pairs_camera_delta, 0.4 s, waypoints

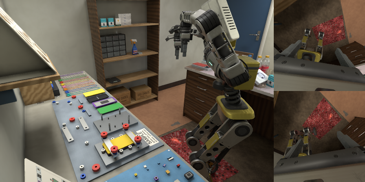R 327 -289 1417, 3 91 42, 14 -42 90, 110. L 294 -245 1094, 3 91 42, 14 -42 90, 110. Base. Camera 1425, -3 -91 -42

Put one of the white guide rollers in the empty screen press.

R: position x=-2 y=+0 z=-1 rotation rx=+0.0 ry=+0.1 rz=-0.1 | L: position x=-2 y=+1 z=-1 rotation rx=+0.0 ry=+0.1 rz=-0.1 | base forward=+87 left=+6 turn_left=+7.5
